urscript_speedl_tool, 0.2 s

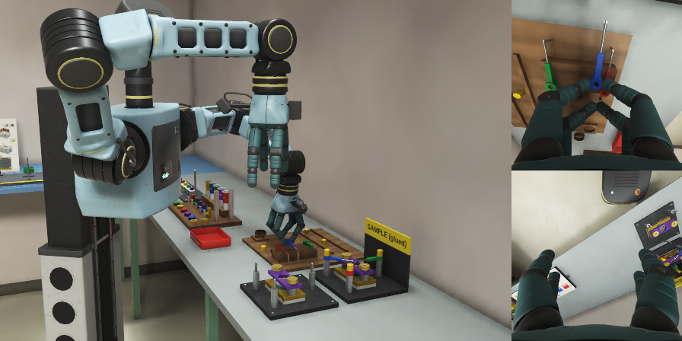R 24 185 894, 0 100 0, 16 0 99, 112, tips 19 -66 131, 19 66 131, -19 66 131, -19 -66 131. L 85 489 1454, -5 99 9, -87 0 -49, 12, tips 19 13 131, 19 -15 131, -19 -6 128, -19 6 128. Base. Camera 566, 0 20 98, 100 -1 0

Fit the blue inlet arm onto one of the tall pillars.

speedl(in_tool([0.000, 0.000, 0.000, 0.00, 0.00, 0.00]), a=5) # right
rq_move(0) # right
set_thumb([0.000, 0.000, 0.000]) # right
set_index([0.000, 0.000, 0.000]) # right
set_middle([0.000, 0.000, 0.000]) # right
set_ring([0.000, 0.000, 0.000]) # right
speedl(in_tool([0.115, 0.191, -0.054, -0.05, -0.01, -0.60]), a=5) # left
rq_move(254) # left
set_thumb([0.000, 0.000, 0.000]) # left
set_index([0.000, 0.000, 0.000]) # left
set_middle([0.000, 0.000, 0.000]) # left
set_ring([0.000, 0.000, 0.000]) # left
set_base([0.000, 0.000, 0.00])
